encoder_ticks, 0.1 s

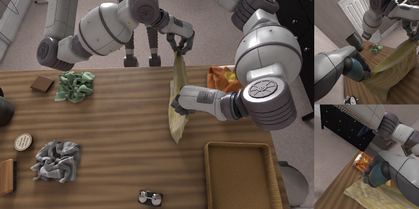R joints 95 10 -64 114 75 -82 4, 485 248 1066, 0 -1 -100, -3 100 -1, 0, tips 21 47 153, 31 64 155, 3 60 154. L joints 106 42 -60 67 122 -100 -75, 785 255 1119, -7 -19 -98, 29 94 -20, 0, tips 21 -48 154, 30 -63 154, 11 -63 156. Torso joints 444. Base. Camera 1000 196 1641, -41 -6 -91, -1 100 -6
3134,2158,1320,3347,2904,1120,2097,0,21,47,153,31,64,155,3,60,154,3249,2526,1371,2806,3440,909,1197,0,21,-48,154,30,-63,154,11,-63,156,444,0,0,2048

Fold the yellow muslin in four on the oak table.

3134,2158,1320,3347,2904,1120,2097,0,26,86,135,28,35,141,7,50,147,3249,2526,1371,2805,3440,909,1197,0,26,-89,134,28,-40,143,7,-48,147,444,0,0,2048
